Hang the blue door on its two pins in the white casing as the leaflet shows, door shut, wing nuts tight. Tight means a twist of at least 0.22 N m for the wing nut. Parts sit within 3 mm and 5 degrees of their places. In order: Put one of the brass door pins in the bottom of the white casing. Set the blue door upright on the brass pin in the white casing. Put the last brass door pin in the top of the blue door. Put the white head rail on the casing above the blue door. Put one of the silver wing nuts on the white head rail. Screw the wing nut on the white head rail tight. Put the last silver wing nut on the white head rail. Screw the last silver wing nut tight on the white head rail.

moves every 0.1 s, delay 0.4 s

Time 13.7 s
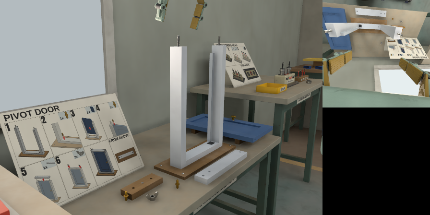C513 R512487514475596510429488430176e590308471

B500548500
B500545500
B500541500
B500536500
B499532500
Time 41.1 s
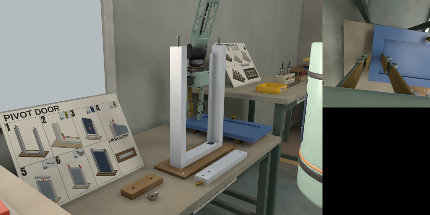C513 R545598619499600502576502435041e566418550

R501489499501500502500
R501489499501500502500
R502489498502500503500
R502488498502500503500
R503488498501500503500
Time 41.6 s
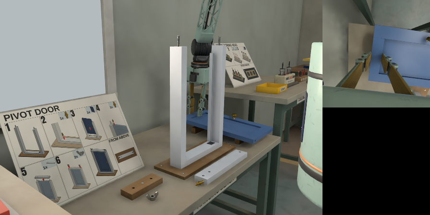C513 R546592618493600507575509435041e570410549

R502489498501500503500
R502488498501500503500
R502488498501500503500
R503488497501500503500
R503488497502500503500
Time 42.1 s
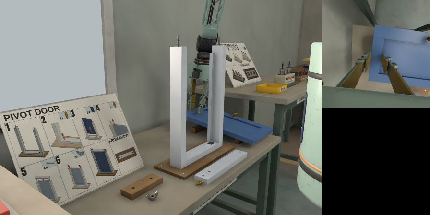C513 R547587617488599511575516436041e572404548

R504487497502500503500
R504487497502500503500
R504488496501500503500
R504487495501500503500
R504487495502500503500
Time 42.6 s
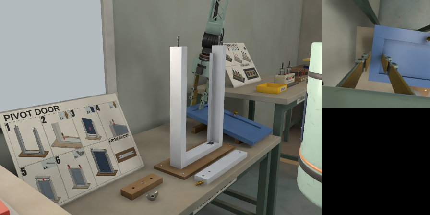C513 R548581616482597517573525437041e577396546

R505486495502500504500
R505487495502500504500
R505487494501500504500
R505487493502500503500
R506487492502499503500
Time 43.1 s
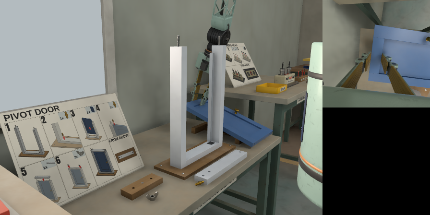C513 R550575615476595521572532438041e581390544

R507486492502500504500
R508485492502500504500
R508484491502500504500
R508482490503499505500
R510481489503499505500
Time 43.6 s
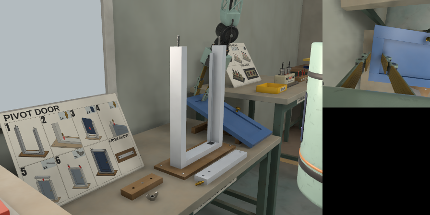C513 R553568612470591527569541440041e586384542

R511481489503500505500
R512481489503500505500
R513481488503500505500
R513481488503499505500
R513480487503499506500
